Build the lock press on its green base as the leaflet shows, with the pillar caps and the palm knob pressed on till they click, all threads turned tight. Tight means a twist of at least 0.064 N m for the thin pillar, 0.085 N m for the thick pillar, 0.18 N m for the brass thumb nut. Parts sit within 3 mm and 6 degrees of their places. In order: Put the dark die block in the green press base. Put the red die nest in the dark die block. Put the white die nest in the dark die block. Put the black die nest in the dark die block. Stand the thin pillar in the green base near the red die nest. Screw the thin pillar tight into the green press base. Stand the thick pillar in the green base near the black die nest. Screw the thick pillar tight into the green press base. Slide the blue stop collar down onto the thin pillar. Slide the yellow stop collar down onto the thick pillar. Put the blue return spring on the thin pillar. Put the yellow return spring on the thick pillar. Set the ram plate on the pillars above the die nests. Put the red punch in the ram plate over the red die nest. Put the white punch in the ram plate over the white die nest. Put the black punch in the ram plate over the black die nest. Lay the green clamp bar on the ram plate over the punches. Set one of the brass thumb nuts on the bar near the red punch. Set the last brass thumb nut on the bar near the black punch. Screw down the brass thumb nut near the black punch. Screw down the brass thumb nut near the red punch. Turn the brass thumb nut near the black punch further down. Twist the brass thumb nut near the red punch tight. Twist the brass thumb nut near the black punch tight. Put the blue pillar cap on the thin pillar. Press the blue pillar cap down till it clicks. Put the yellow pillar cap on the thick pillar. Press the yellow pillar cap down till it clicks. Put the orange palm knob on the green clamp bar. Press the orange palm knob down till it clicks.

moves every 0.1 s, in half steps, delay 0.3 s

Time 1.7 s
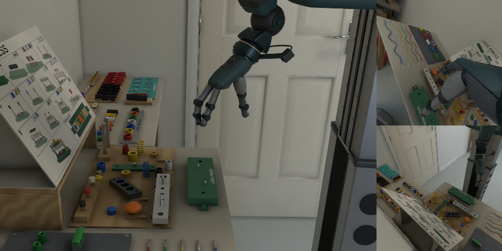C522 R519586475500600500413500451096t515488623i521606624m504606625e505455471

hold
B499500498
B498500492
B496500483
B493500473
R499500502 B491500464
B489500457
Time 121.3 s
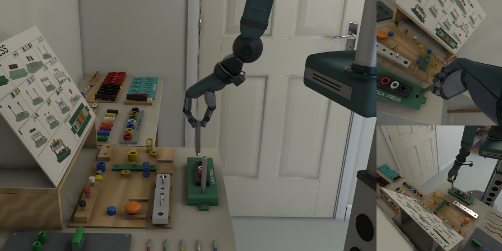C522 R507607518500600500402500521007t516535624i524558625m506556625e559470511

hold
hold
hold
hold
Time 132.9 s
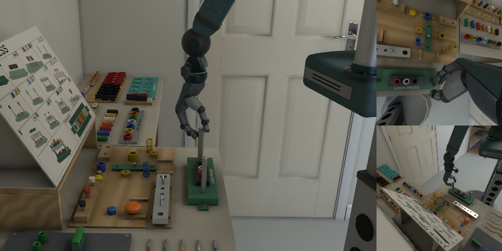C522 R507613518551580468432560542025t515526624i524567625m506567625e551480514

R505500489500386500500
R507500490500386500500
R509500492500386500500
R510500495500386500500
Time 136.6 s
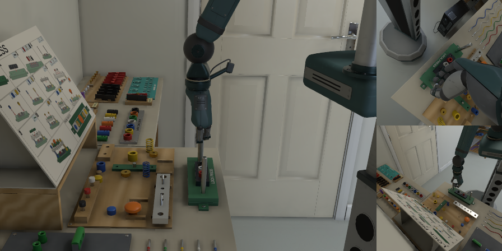C522 R508613517504580560496560420016t515531624i524561625m506563625e550479504

R495500509500614500500
R497500510500614500500
R499500510500614500500
R501500511500614500500
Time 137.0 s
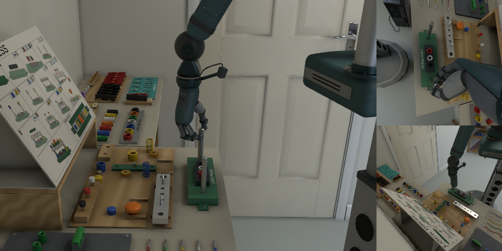C522 R507613517547580538438560450016t515531624i524561625m506563625e549481508

R503500511500614500500
R505500510500614500500
R506500508500614500500
R508500507500614500500
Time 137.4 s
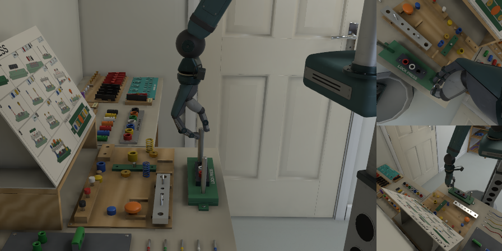C522 R507613518559580491421560512016t515531624i524561625m506563625e550481513

R509498505499614498500
R510498503499614498500
R511500499500614500500
R511500497500614500500
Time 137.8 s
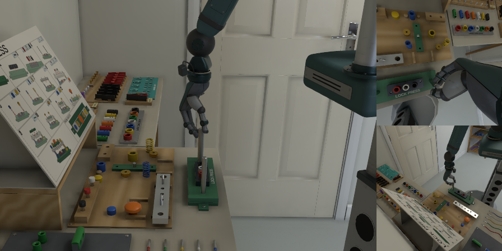C522 R508613518533580450455560567016t515531624i524560625m506563625e552479516

R510500495500614500500
R508500494500612500500
R507500492500614500500t503517494m500491496
R505498489500614500500
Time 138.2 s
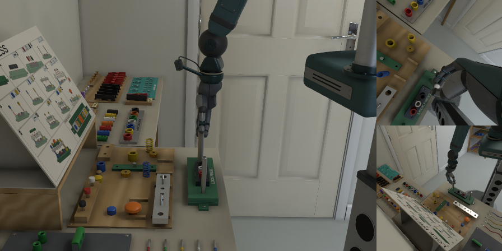C522 R509613518485580442519560577016t515531624i524561625m506563625e555476515

R503498490500604500500
R500500492500586500500
R500500494500558500500
R501500498499526502500
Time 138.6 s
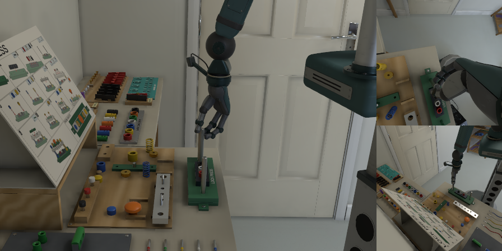C522 R509613518447580471570560538016t515531624i524561625m506563625e555474511

hold
hold
Rt502513496i498495499m500493497
R499498502t501505499i499498500m500498499
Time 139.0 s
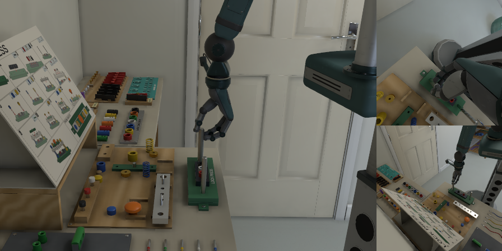C522 R509613517440580497580560504016t515531624i524561625m506563625e555474508

Rt500499500i500501500m500501500
Rt500497500i500503500m500503500
Rt500496500i500503500m500504500
R500500500500500500500i500503500
Rt500499500i500503500m500501500
hold
Ri500502500
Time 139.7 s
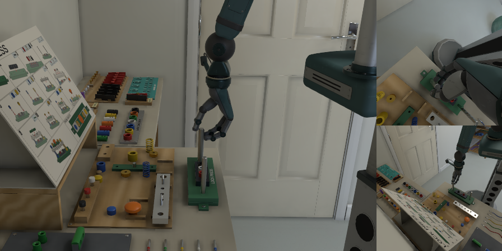C522 R509613518440580497580560504023t515527624i524564625m506567625e555474508

hold
R500500500500494500500
R499500504500472500500
R500500506500446500500
R499500510500416500500t501500500
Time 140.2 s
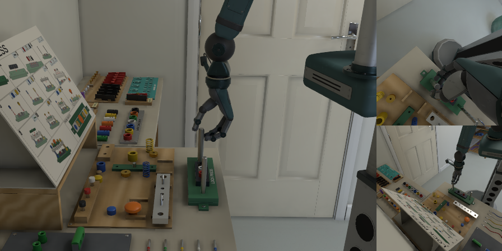C522 R509613518440580497580560504025t515527624i524567625m506567625e555474508

R495500511500396500500
R493500510500388500500
R491500508500388500500
R490498505499386502500
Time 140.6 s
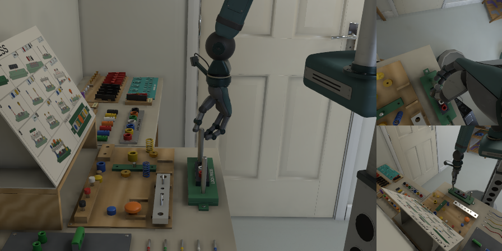C522 R509613518448580470569560540025t515527624i524567625m506567625e555474511

R489498503499386502500
R487500500500386500500
R488500497500386500500
R489500495500386500500
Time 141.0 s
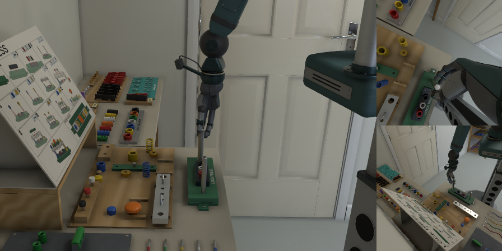C522 R508613518487580441518560578025t515527624i524567625m506567625e555475515

R492500493500386500500
R492500491500386500500
R495500490500386500500
R497500489500386500500
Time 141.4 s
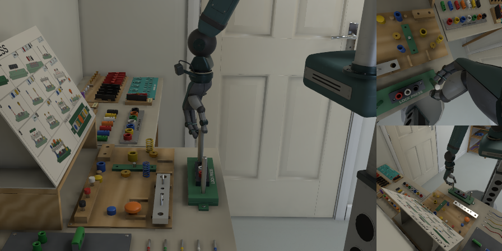C522 R508613518529580447462560570025t515527624i524567625m506567625e552479516

R497498489499386502500
R501500490499386502500
R503500488500386500500
R505500489500386500500
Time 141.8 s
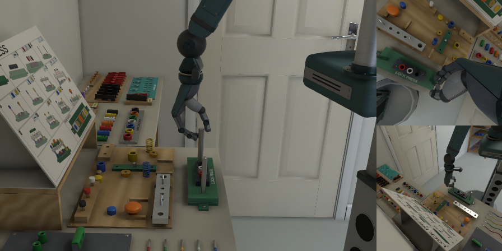C522 R507613518560580492421561510025t515527624i524567625m506567625e550481513

R507500490500386500500
R510500493500388500500
R512498495500388500500
R511498497500386500500
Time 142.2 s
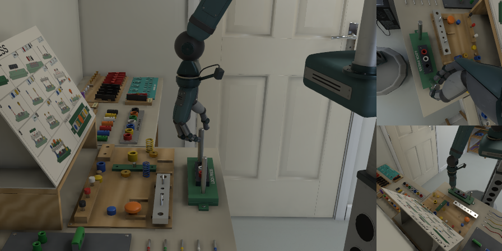C522 R507613517546580539439560448025t515527624i524567625m506567625e549481508

R513500500501386498500
R512500501500386500500
R513500504500386500500
R510500507500386500500
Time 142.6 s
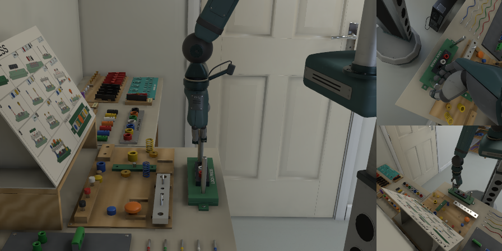C522 R508613517502580560497560420025t515527624i524567625m506567625e550479505

R508500509500390500500
R506500508500406500500
R505500506500426500500
R503500503500458500500
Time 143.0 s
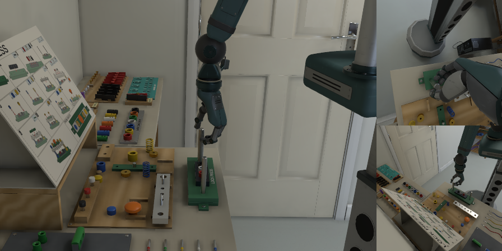C522 R509613517457580542556560444025t515527624i524567625m506567625e553476504

hold
hold
hold
Rt500504500i500495500m500495500
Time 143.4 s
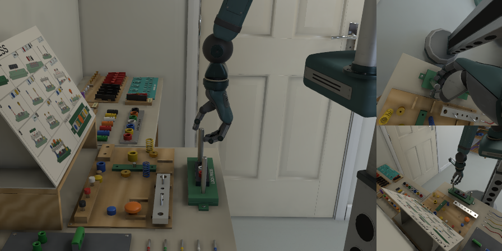C522 R509613517443580520575560474025t515527624i524567625m506567625e554474506

hold
Rt500504500i500495500m500495500
Rt500499500i499495500m501500500
Ri499495500
Rt500502500i499499500m500499500
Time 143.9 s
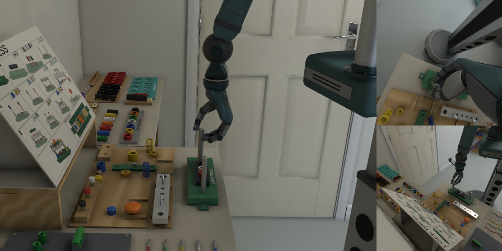C522 R509613517443580520575560474020t515529624i524562625m506564626e554474506

Rt500509498i499497499m499495499
Rt501514497i499495498m499493498
R498500499500514500500t501514496m500493497
R497500497500540500500t501514496i499494498m500492497
R493500494500570500500t501515496i499493498m500491497
R492500493500594500500t501517495i499492497m499490496
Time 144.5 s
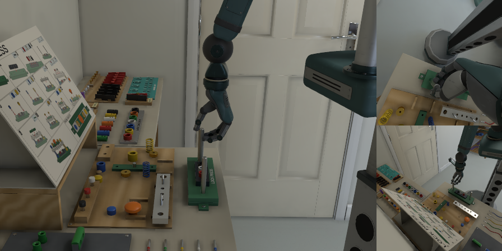C522 R509613517443580521575560473017t515529624i524560626m506563626e554474506

R490500493499608502500t502519494m499489496
R489500495499614502500
R488500499499614502500
R487500500500614500500i498492497
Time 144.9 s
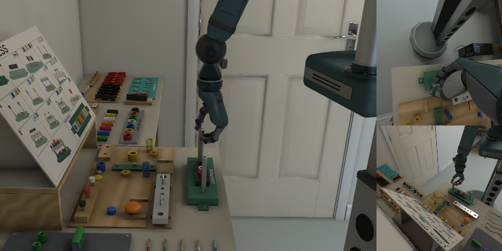C522 R509613517463580547550560437016t515530624i524560625m506563626e553476504

R489500503500614500500
R490500505499614502500
R492500506501614502500
R491500508500614500500
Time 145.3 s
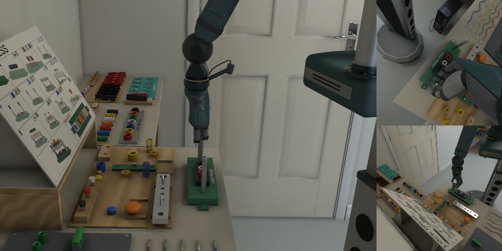C522 R508613517510580559488560421015t515531624i524560625m505562625e550479504

R493500510500614500500
R497500512500614500500
R499500512500614500500
R501500511500614500500
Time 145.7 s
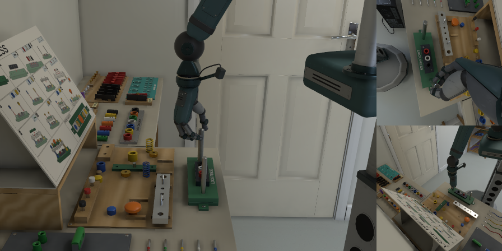C522 R507613517551580533433561456015t515531624i524560625m505562625e549481508

R503500511500614500500
R505500510500612500500
R508500509500612500500
R508500507500614500500
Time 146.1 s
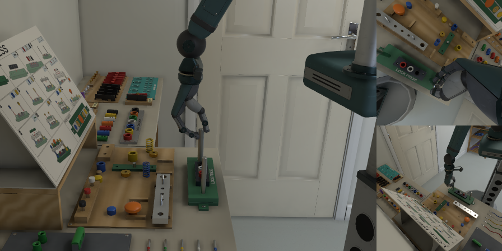C522 R507613518559580491421560512015t515531624i524560625m505562625e550481513

R509500505499614498500
R510500503499614498500t501517494i498491497m501491496
R510500501500614500500
R511500499500614500500
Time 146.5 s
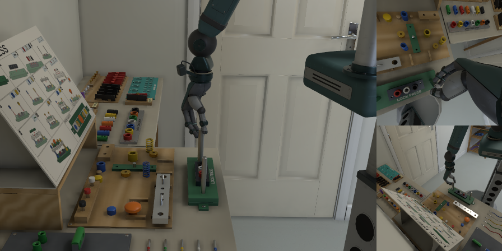C522 R508613518527580447463560571015t515531624i524560625m505562625e552479516

R509500497500612500500
R508500494498614499500
R507498492500614500500
R505498489500614500500
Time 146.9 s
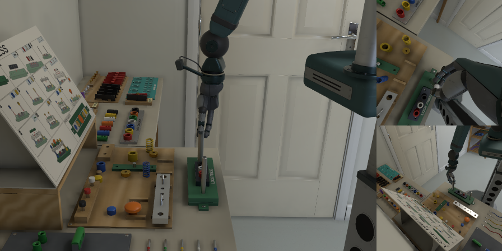C522 R509613518479580444527560575015t515530624i524560625m506561625e555476515

R503498490500602500500
R500498492500586500500
R499498496500558500500
R499498498500526500500
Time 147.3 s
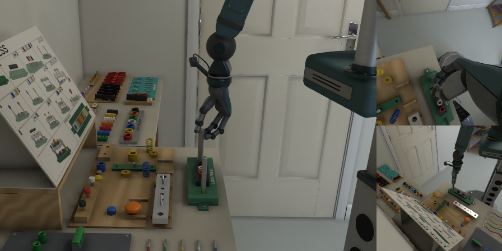C522 R509613518445580477574560531015t515530624i525560625m506562625e555474511

R498498499499506502500
R499500502
hold
hold
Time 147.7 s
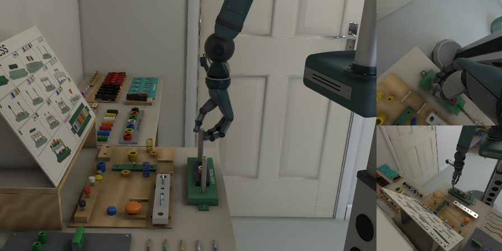C522 R509613517441580497580559504015t515531624i525560625m506562625e555474508

Rt500509498i499496499m500496499
R499498502t500501500i500501500m500500501
Rt500498500i500502500m500502500
Rt500496500i500504500m500505500
hold
Ri500503500
Ri500504500
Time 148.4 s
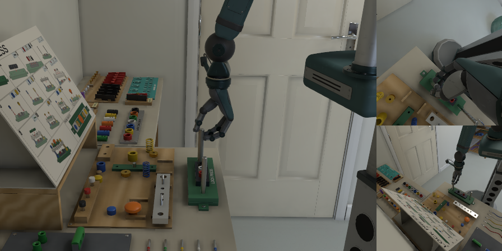C522 R509613518440580497580560504018t515529624i525561625m505562626e555474508

R500500500500500500500m501501500
Ri499502500
R500500500
R500500500500484500500
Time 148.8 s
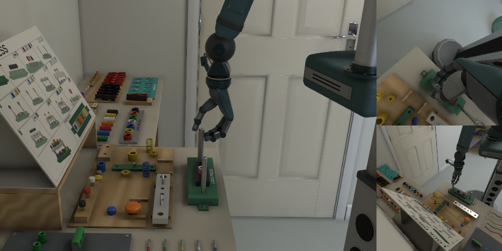C522 R509613518440580497580560504025t515526624i525565625m505567626e555474509

R499500504500458500500
R498500508500430500500
R497500512500406500500
R495500511500392500500
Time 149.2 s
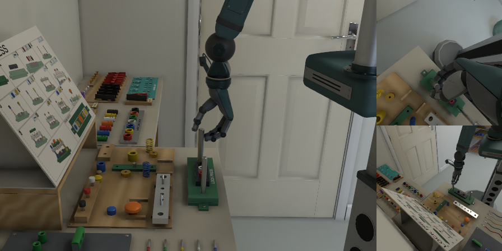C522 R509613518440580492579560511026t515526624i524567625m506567626e555474509

R491500508500388500500
R490500505500386500500
R488500505500386500500
R489500503500386500500
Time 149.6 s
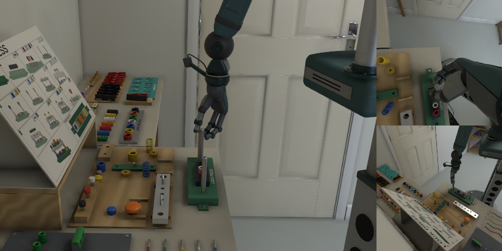C522 R508613518459580456554560559026t515526624i524567625m506567626e555474513

R490500499499386502500
R488498497500386500500
R489500495500386500500
R492500491500386500500
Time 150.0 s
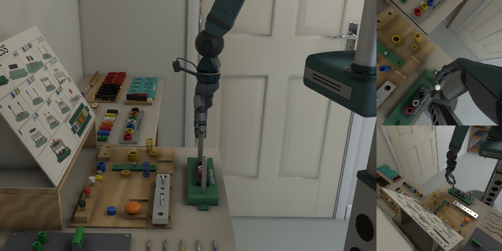C522 R508613519499580440502560580026t515526624i524567625m506567626e554477516

R495500490500386500500
R495500490500386500500
R497500489499386502500
R500498487500386500500
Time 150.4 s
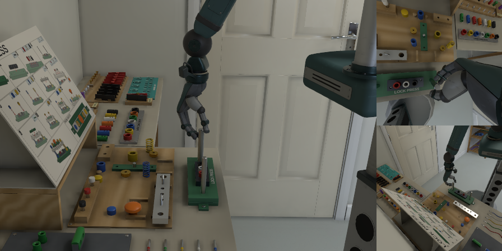C522 R507613518548580463437561549026t515526624i524567625m506567626e551480515

R501498488500386500500
R505500489500386500500
R507500490500386500500
R509500492500386500500
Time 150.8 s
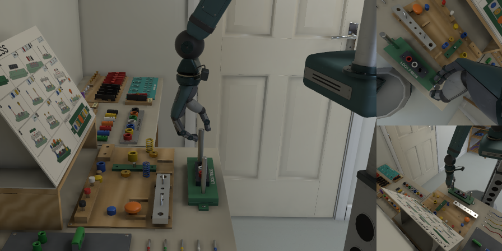C522 R507613517560580504420560494026t515526624i524567625m506567626e549482511

R510500495500386500500
R512500495500388500500
R513500498500388500500
R513500500500386500500
